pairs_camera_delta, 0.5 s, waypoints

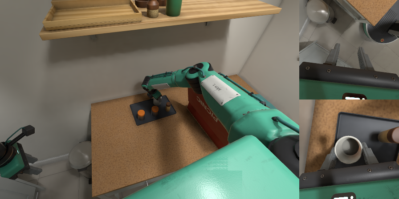R 55 -10 1026, 30 42 86, 63 58 -51, 57. L -422 244 515, 9 60 79, 70 53 -48, 44. Base. Head -24 48. Camera 821, 0 -67 -75

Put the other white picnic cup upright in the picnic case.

R: position x=+2 y=-63 z=-66 rotation rx=-0.1 ry=+0.0 rz=+0.0 grip=-10 | L: position x=+0 y=+0 z=+0 | base forward=+0 left=+0 turn_left=+0.0 | head pan=+0.0 tilt=+0.1
